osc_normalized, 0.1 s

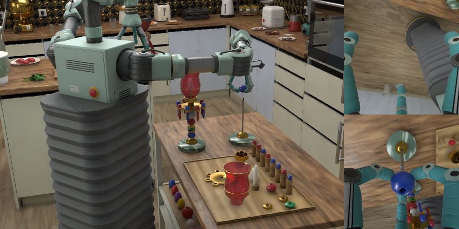R 567 -377 249, 3 -5 -100, -100 -5 -2, 29, tips 0 -21 132, 20 12 132, -19 12 132. L 432 136 448, 0 0 -100, 0 -100 0, 142, tips 0 82 147, 71 -41 147, -71 -41 147. Base. Camera -1266 -1237 883, 77 53 -34, 55 -83 -4

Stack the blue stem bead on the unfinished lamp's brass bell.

[0.000, 0.005, -0.026, 0.083, 0.022, 0.001, 0.80, 0.000, 0.000, 0.000, 0.000, 0.000, 0.000, 0.000, 0.000, 0.000, 0.000, 0.000, 0.000, 0.000, 0.000, 0.000, -1.00, 0.000, 0.000, 0.000, 0.000, 0.000, 0.000, 0.000, 0.000, 0.000, 0.000, 0.000, 0.000]
